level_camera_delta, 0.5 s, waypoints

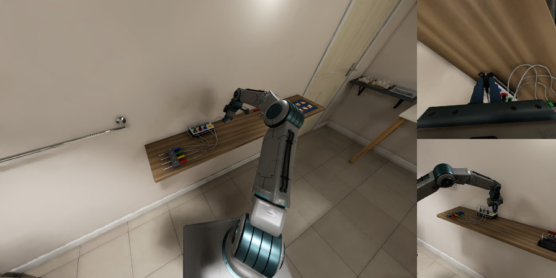R 110 572 769, -33 91 23, -21 17 -96, 11. Base. Camera 686, 0 70 71, 100 0 0

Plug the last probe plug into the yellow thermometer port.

R419524519500524554489 B500500500
